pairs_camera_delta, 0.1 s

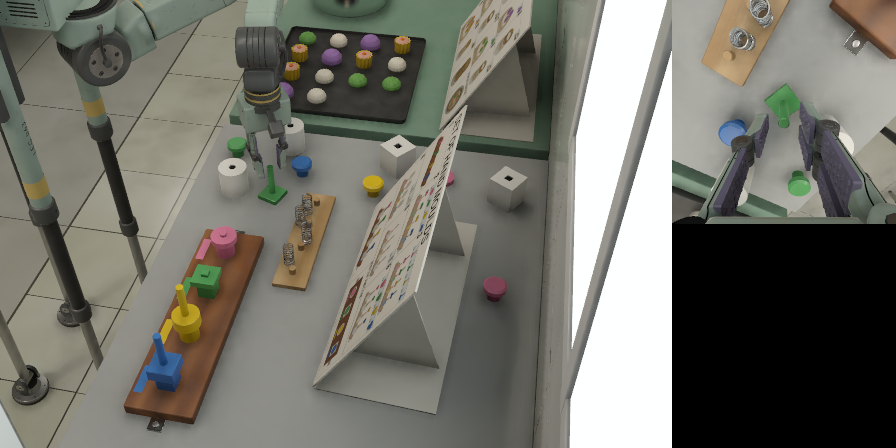R -124 -116 1566, 2 72 70, -94 26 -24, 32. Base. Camera 1081, -2 -72 -69

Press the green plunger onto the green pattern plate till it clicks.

position x=+1 y=+12 z=+11 rotation rx=-0.1 ry=+0.0 rz=-0.1
